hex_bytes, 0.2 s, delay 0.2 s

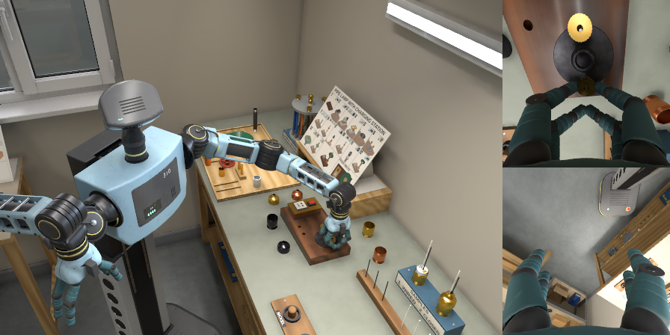R -343 751 564, 0 100 0, 51 0 86, 112, tips 19 -66 131, 19 66 131, -19 66 131, -19 -66 131. L 297 1103 1047, 0 100 0, 97 0 23, 19, tips 18 17 131, 19 -18 131, -19 -6 127, -19 5 127. Base. Camera 1175, 0 59 80, 100 0 0

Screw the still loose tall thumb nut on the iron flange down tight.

80080080080080080000080080080080080080080080080080080080081B7A68007F9801D3BF65800800800800800800800800800800800800800800800
